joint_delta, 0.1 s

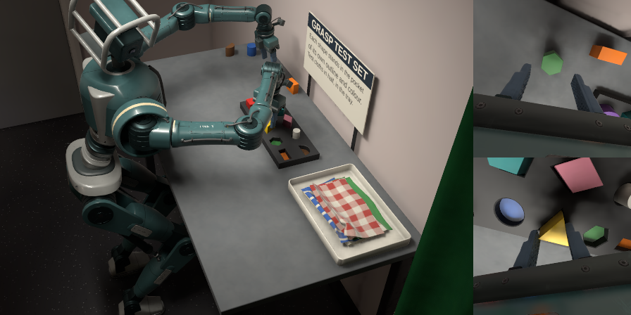R joints 87 21 -81 79 88 -99 28, 512 -78 55, -4 0 -100, 51 -86 -2, 41. L joints 102 26 -102 51 97 -83 33, 648 245 99, 16 3 -99, 15 -99 0, 64. Torso joints 265. Base. Camera -117 -1516 1247, 25 71 -66, 94 -33 0

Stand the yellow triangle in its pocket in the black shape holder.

R496500498500497503499490 L500500500499500500500500 B500500500
